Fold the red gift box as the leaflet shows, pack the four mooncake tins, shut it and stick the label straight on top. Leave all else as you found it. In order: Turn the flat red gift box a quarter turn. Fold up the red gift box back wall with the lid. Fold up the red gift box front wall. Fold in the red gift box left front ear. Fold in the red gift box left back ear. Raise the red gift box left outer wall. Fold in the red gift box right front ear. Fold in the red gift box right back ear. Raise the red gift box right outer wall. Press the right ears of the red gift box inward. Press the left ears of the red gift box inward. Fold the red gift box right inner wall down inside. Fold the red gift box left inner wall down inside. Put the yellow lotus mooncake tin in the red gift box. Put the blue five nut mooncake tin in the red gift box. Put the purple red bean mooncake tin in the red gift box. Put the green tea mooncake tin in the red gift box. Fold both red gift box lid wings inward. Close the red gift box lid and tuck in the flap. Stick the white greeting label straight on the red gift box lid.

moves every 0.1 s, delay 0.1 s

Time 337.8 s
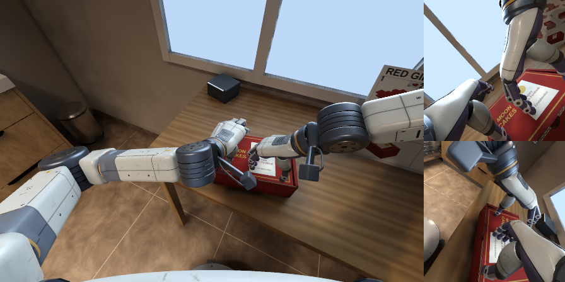C550 R541613314510599493419512557069t515505624i521589626m504589625r487590621l473592608e619515280 L521608334524589538453545424096t514511623i521395624m504394626r488393621l472396602e417597306 E500550

R522506497e515507482
R526505496m499499501e516507479 Lt501503499
R526505496
R525505496m498496501 Lt501504499
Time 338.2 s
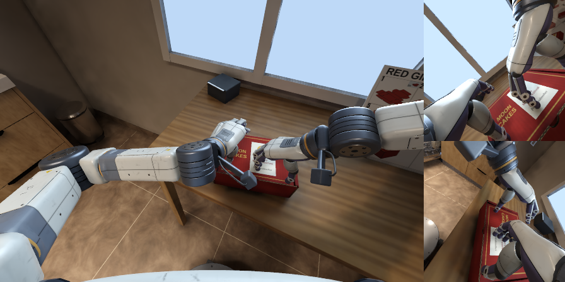C550 R546613313508600495419510557071t515505624i521590625m505592624r487590621l473592608e626518274 L522608334524590538453544424096t515510624i521395624m504394626r488393621l472396602e418597306 E500550

R519505497 Lt501504499
R512505498m499495502
Rm499494502 Lt501505499
hold
